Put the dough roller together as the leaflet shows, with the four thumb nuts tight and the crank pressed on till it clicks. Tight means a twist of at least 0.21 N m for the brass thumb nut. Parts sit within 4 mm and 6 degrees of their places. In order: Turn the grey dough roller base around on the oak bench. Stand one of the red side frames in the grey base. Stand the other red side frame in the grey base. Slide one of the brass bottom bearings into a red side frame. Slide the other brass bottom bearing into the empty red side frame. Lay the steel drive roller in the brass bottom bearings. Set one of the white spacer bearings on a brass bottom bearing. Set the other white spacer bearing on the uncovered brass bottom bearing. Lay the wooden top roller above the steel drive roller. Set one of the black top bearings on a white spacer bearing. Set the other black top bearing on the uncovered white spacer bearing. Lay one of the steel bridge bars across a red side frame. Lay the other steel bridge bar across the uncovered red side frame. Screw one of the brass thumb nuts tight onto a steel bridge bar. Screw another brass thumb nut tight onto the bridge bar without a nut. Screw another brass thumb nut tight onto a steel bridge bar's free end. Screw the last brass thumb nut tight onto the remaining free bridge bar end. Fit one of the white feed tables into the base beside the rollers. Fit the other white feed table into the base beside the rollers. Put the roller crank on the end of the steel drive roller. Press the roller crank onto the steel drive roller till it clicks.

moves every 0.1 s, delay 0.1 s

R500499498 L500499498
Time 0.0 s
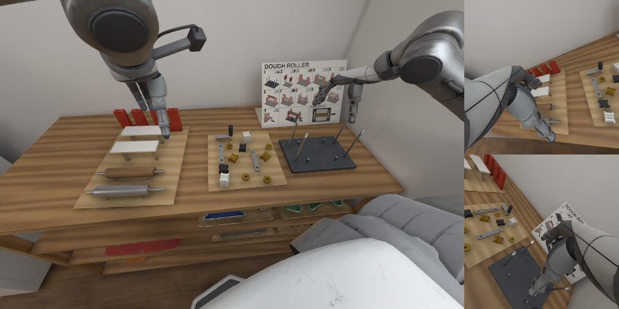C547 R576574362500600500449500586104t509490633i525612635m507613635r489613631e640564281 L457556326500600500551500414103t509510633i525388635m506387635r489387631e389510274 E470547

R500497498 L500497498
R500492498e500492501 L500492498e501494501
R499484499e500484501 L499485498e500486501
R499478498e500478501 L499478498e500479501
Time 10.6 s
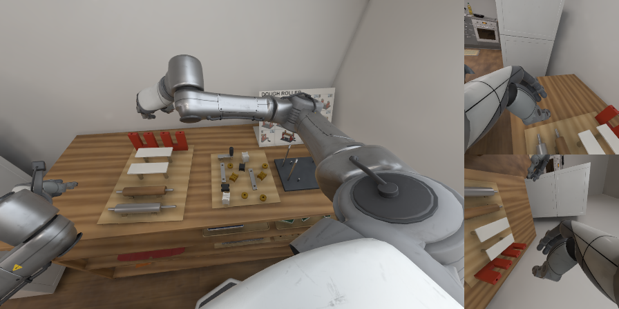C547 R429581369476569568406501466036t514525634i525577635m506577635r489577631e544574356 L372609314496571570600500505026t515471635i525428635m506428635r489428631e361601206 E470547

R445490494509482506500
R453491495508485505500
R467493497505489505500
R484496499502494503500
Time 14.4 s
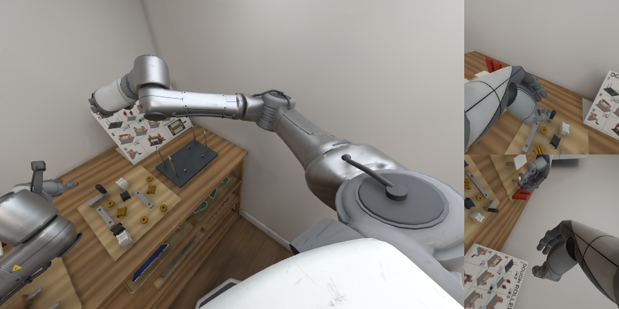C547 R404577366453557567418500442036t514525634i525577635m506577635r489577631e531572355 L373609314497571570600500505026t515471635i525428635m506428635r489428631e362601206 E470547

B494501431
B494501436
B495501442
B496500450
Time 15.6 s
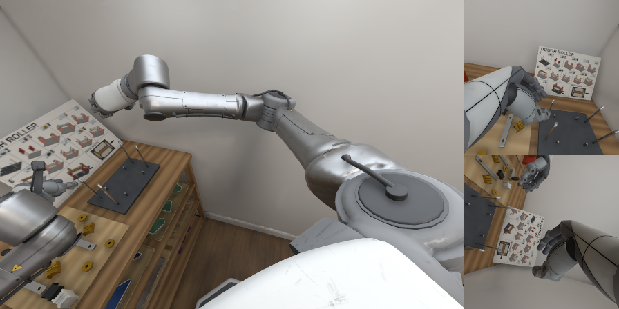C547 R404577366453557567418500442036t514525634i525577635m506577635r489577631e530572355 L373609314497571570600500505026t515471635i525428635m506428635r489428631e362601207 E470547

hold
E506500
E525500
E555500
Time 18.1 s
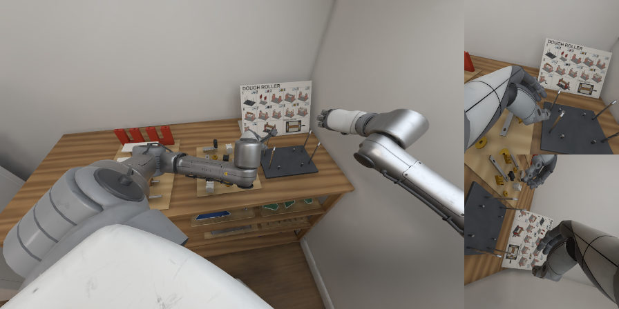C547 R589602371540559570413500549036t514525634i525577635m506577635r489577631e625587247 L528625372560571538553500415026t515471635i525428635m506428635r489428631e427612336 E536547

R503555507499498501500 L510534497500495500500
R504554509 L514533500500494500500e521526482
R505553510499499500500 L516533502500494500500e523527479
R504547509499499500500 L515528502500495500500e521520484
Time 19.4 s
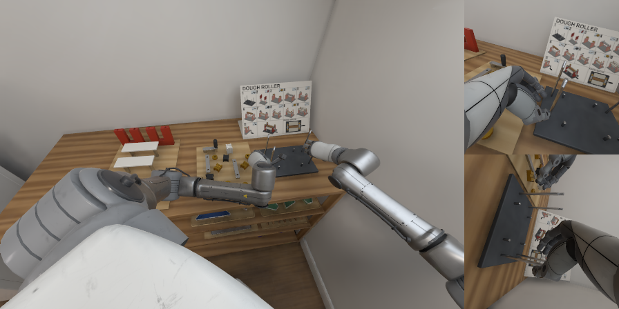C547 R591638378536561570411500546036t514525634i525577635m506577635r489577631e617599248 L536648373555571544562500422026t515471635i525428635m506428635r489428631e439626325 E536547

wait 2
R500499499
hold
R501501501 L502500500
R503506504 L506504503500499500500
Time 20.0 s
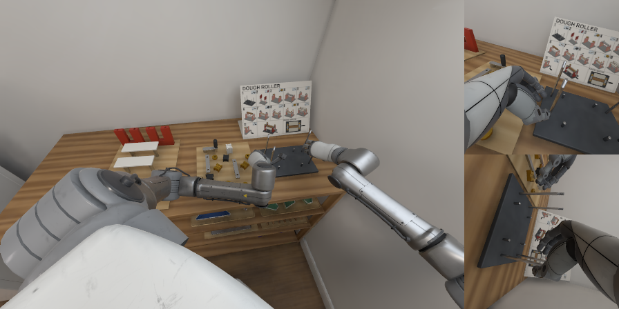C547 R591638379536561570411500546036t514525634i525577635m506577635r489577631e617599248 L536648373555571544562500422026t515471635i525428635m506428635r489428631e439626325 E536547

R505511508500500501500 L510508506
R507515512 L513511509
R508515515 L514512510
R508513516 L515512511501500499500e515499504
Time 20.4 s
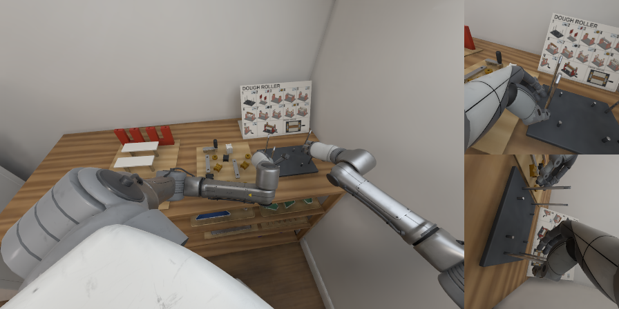C547 R594643383536562570411500546036t514525634i525577635m506577635r489577631e615599252 L541652377555571544563500422026t515471635i525428635m506428635r489428631e443627325 E536547

R509508514 L515510512e516497505
R508503513 L514507513e517497505
R506499509 L514503513e516496505
L512501511
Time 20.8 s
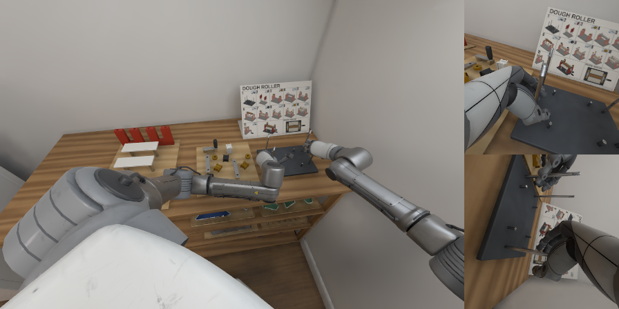C547 R597647389536562570411500546036t514525634i525577635m506577635r489577631e612594258 L547656382555570545563500422026t515471635i525428635m506428635r489428631e449626327 E536547

R499498499 L508499508
hold
hold
hold
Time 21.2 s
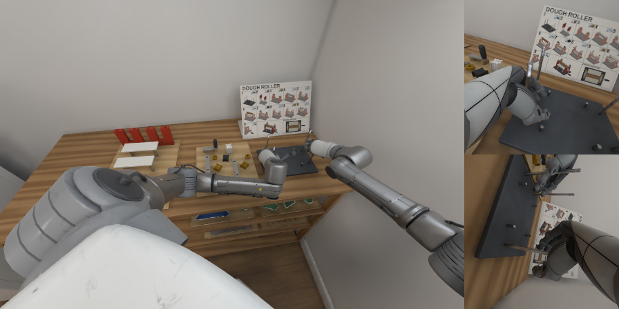C547 R597647390536562570411500546036t514525634i525577635m506577635r489577631e611593260 L550656385555570545563500422026t515471635i525428635m506428635r489428631e452625328 E536547

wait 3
R499498498
L499499498
hold
hold
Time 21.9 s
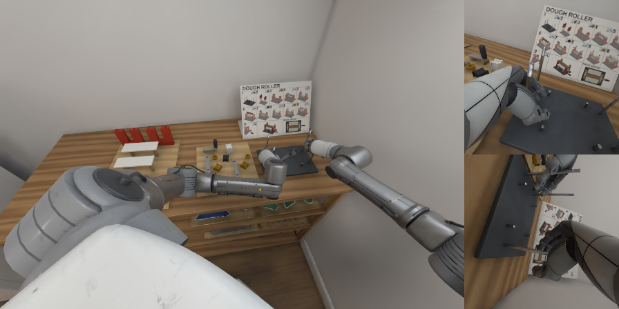C547 R597646390536562570411500546036t514525634i525577635m506577635r489577631e611593260 L550656385555570545563500422026t515471635i525428635m506428635r489428631e452625328 E536547

R498499497t500502500i500498500m500498500r500498500 L500499500
R498499496t501506500i500495500m500495500r500495500 L501499501
Rm500495500r500495500 L501499502
Rt501505500i500495500m500495500r500495500 L501499501
Rt501504500i500495500m500495500r500495500 L501499501
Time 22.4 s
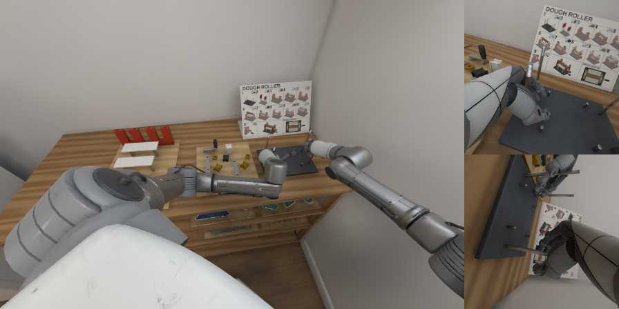C547 R597647390536562570411500546027t515530634i525573635m506572635r489573631e611593259 L550656386555570545563500422026t515471635i525428635m506428635r489428631e452625328 E536547

R499498497t501504500i500495500m500495500r500495500 L501499501
R498498496t501504500i500495500m500495500r500495500 L500498501
R498499495t501504500i500495500m500495500r500495500 L500498501
R497499494t501504500i500495500m500495500r500495500 L501499502
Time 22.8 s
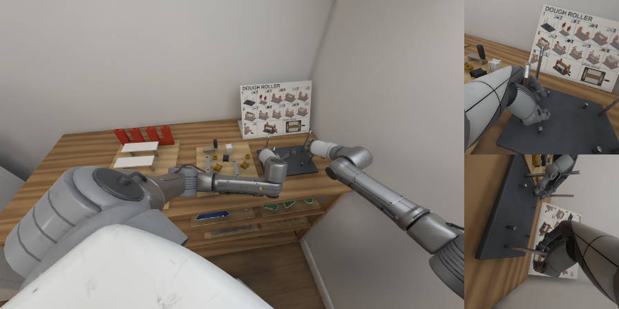C547 R597646389536562570411500546015t516535634i525566635m506566635r489567631e612594259 L550657386555570545563500422026t515471635i525428635m506428635r489428631e453625328 E536547

R497499494t501504500i500495500m500495500r500495500 L501499502
R498499494t501504500i500495500m500495500r500495500 L501499501500501500500
R500499494500501500500t501504500i500494500m500495500r500495500 L500498501500502500500
R500499493500502500500t501504500i500494500m500495500r500495500 L500498502500503500500
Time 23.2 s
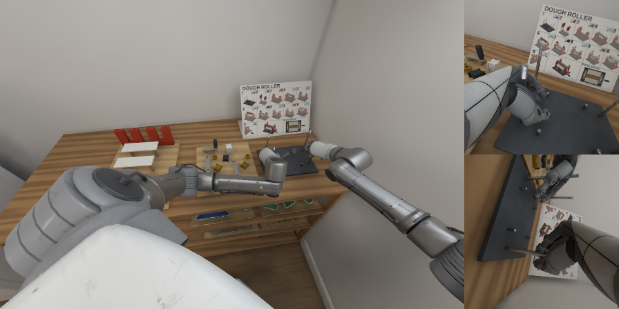C547 R596646388536562570411500546004t517540634i525560636m506560636r489560632e612595257 L551657388556570544562500422026t515471635i525428635m506428635r489428631e453625328 E536547

R500499492500502500500t501504500i499499499 L501498503500504500500
R501500491500502500500t500501500i499495498m500499500r500498500 L501499504500505500500
R502500490500503500500t501511496i497486495m500497498r500496500 L501499506500505500500
R502500489500503500500t503528486i495474490m499492495 L501499508500506500500
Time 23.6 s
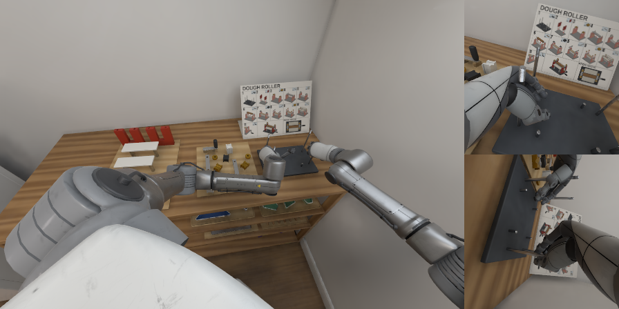C547 R596646386538562569412499548000t517544634i526564637m506555636r489555632e612599254 L551656389558570542558500419026t515471635i525428635m506428635r489428631e452624330 E536547

R501501488499503500500t506541474i492463482m499485491 L501499510499506500500e494490511
R501501486499503499500t506540473i491461481m499483490r500492496 L500500512498507500500t500498499e493489512
R500500485500503499500t505536475m501481488r500490495 L499500514496508500500t501497499
R501501486500503499500t504530478m500476486 L497500514495508500500
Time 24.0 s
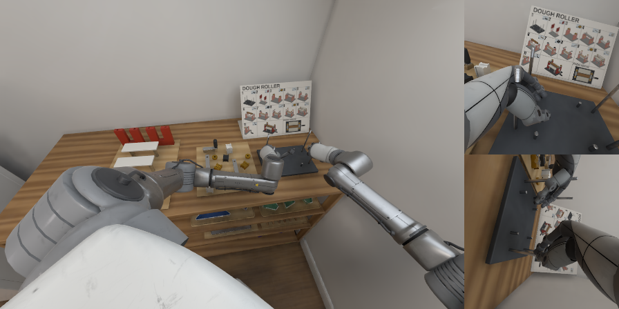C547 R596646383540562567414499552000t520557629i528561637m505564640r488557634e611603252 L553656390560569541553504415027t515472634i525428635m506429635r489428631e450622332 E536547

R500501484500503499500t504530479 L498500516495509499500
R500500483501503499500t504529479 L498500517495510499500t500497500m501497501
R499500481501503499500t503529479 L499500518494511500500m501496501
R498500481501503500500t503529479 L500501518493511501500m501494501
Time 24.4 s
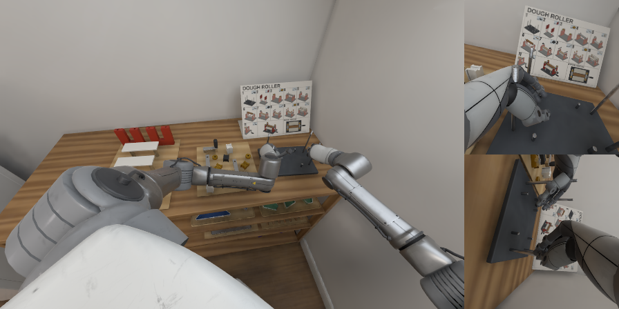C547 R596646381543562565417500555000t520558628i528562637m505566640r487557633e610606249 L554656392563568538547505412025t515471634i525428635m506432635r489428631e449621333 E536547

R498500482501503500500t503529479 L500501517493510501500m501493501
R498500483t503529479m500473485 L501501516493509502500t501497500m501492501
R498500484501502499500t503528479 L501501515493508502500m501491501
R499500485t503528479 L501501514m500490501
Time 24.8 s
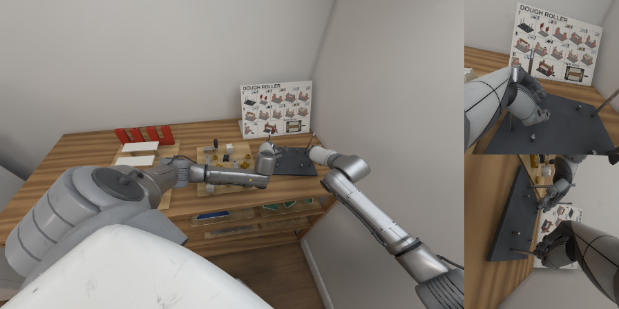C547 R595646378545563563419500558000t520559628i528562637m505566640r487558634e609610247 L554656394566567533540505409024t515471634i525428635m507433634r489428631e446619334 E536547

Rt503528479 L501501511494505503500m500489502
Rt503528479 L501501510m500488502
Rt503528479 Lm500488502
R501500491t502522486i492473488m501480491r502490496 L502501507t500499500i500501500m500497501r500502500
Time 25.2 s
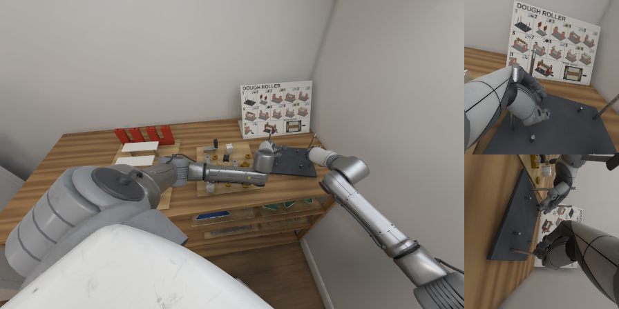C547 R595646376546563563420500560000t520559628i528562637m504566640r487558634e609611246 L554656396567568530538504408025t515470634i525428635m506429635r489428631e446618335 E536547

R499500496502499499500t501508496i497491497m501493497r501496499 L502501503i500504500m500504500r500505500
R497500501503497498500t500499500i500501500m500501500r499500500 L503500499t500500501r500505500
R497499501505493497500r500501500 L503500494t500500501i500504500m500506499r500505500
R498498501507489497500i500501500m500502500 L504500492496503502500t500499500i500504500m500505500r500505500
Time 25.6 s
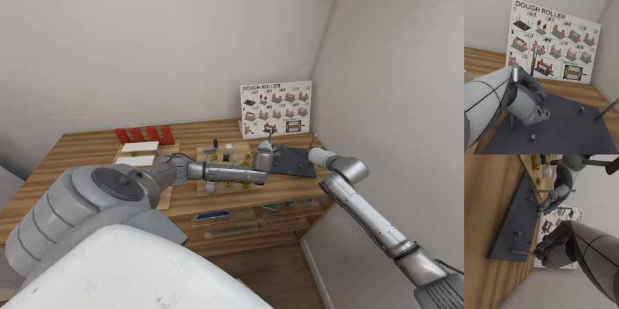C547 R594646377546562564419501558000t520556629i528562637m504566640r487558634e609612246 L554656396567568529537503407023t515471634i525432635m506431635r489432631e445618335 E536547

R498497500509486496500t500502499i500501500m500502500r500502500 L504500493t500499499i500504500m500505500r500505500e503495505
R499496500510484496500t500501498i500503500m499504500r500503499 Li500505500m500505500r500505500
R499496500510483496500t499494500i499505499m500504498r500507498 Li500505500m500505500r500505500
R501495501510483496500t498486502i498506499m501503497r501513499 Li500505500m500505500r500505500
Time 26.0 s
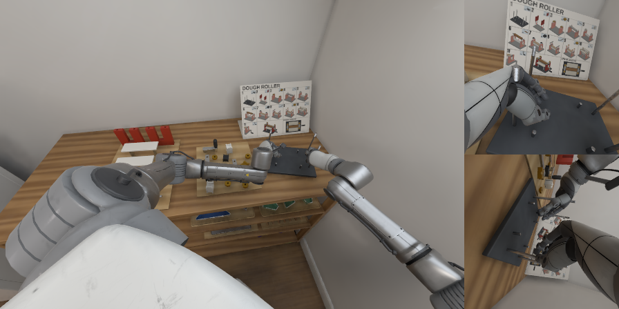C547 R593646377537552577410500543000t519550631i528564637m504569640r487561634e614607244 L554656394568569524534499406017t515471634i525437635m506437635r489438631e443616336 E536547

R503496504509483497500t496479502i498507498m502503496r501510498 Li500505500m500505500r500505500
R506496507509485498500t496478502i498504499r501506499 Li500505500m500505500
R507497510507488499500t497482501m501501498r501501499 Lt501490498i499504498m500502499r500503500
R505498510505490499500t499497501m501499499 Lt503471490i497513493m500506496
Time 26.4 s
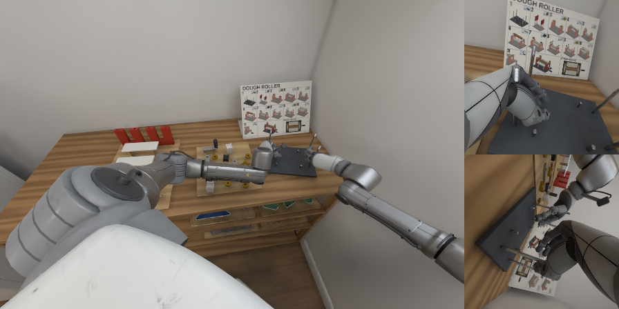C547 R593644380518538591402500520030t515526633i525572635m506573636r488573631e621590251 L554656394568570524534499406010t515470634i525444636m506445635r489445632e444616336 E536547

R503497510503494499500t501505501m501499500 Lt506457479i496520488m499510493
R502497507 Lt505461478i496521488m499511493r500502500
R500498503t501504500 Lt506472485i497519490m500507497r500503500
Lt504482491i497516493m501502500
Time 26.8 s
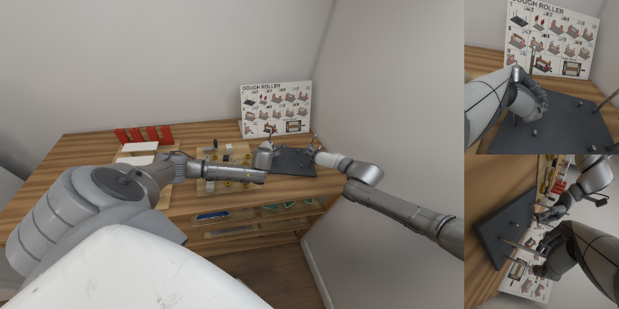C547 R594643384512535593401500513028t515528634i525572635m507572635r489572631e620585256 L554656394567570524534500406000t518453629i524446634m505452630r489446632e444616336 E536547

Rt500501500 Lt502489495i497514495m501500502
Lt501496498i500510497m500498502
Lt499504501i502505499m500496503
Lt498509502i501500501m500494504
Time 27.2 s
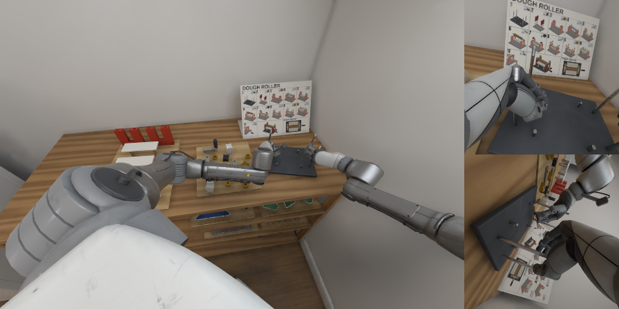C547 R594643384512535593401500513027t515529634i525572635m507572635r489572631e619585257 L554656394567570524534500406000t518454630i524445635m506454631r489449632e444617336 E536547

R501500498
Lt499507502
Lt501495499i499505498m500501500
Lt505474489i496516492m499507496
